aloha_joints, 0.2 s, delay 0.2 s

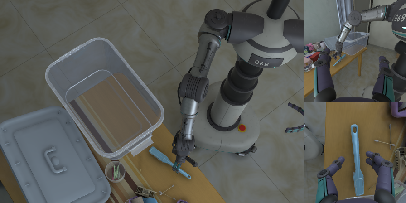R joints 89 13 10 59 -20 -17 32, 438 -229 51, 26 1 -97, 85 -47 22, 38, tips 0 -25 96, 8 24 97, -8 24 97. L joints 121 57 29 111 27 -57 -48, 286 105 329, -8 -99 -7, -99 9 -11, 83, tips 0 50 96, 8 -49 97, -8 -49 97. Torso joints 358. Camera 818 -311 1611, -38 -4 -93, -14 99 2
[2.111, 0.994, 0.507, 1.934, 0.478, -1.003, -0.846, 1.00, 0.000, 0.050, 0.096, 0.008, -0.049, 0.097, -0.008, -0.049, 0.097, 1.557, 0.219, 0.178, 1.022, -0.347, -0.296, 0.565, 0.46, 0.000, -0.025, 0.096, 0.008, 0.024, 0.097, -0.008, 0.024, 0.097, 0.358]

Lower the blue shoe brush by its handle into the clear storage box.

[2.111, 0.994, 0.507, 1.934, 0.478, -1.004, -0.847, 1.00, 0.000, 0.050, 0.096, 0.008, -0.049, 0.097, -0.008, -0.049, 0.097, 1.397, 0.219, 0.247, 0.786, -0.336, -0.377, 0.505, 0.27, 0.000, -0.017, 0.096, 0.008, 0.016, 0.097, -0.008, 0.016, 0.097, 0.358]
